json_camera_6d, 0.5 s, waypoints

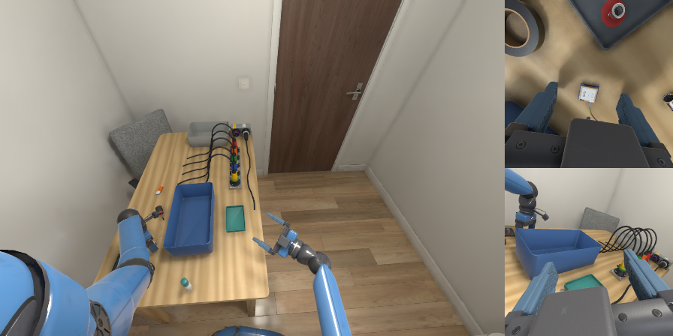R 42 227 743, -81 -40 43, 51 -85 16, 94. L -488 356 929, 0 70 71, -71 -50 49, 84. Base. Camera 943, 0 -70 -71
{"right": {"position": [0.042, 0.227, 0.743], "rotation": [-0.305, -0.347, -0.887, 0.506, -0.848, 0.157], "gripper": 0.094}, "left": {"position": [-0.488, 0.356, 0.929], "rotation": [-0.703, 0.508, -0.498, -0.711, -0.499, 0.495], "gripper": 0.084}, "base": [0.000, 0.000, 0.000]}

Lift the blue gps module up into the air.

{"right": {"position": [0.042, 0.227, 0.743], "rotation": [-0.305, -0.346, -0.887, 0.506, -0.848, 0.157], "gripper": 0.094}, "left": {"position": [-0.488, 0.366, 0.940], "rotation": [-0.709, 0.503, -0.494, -0.705, -0.503, 0.499], "gripper": 0.050}, "base": [0.000, 0.000, -0.001]}
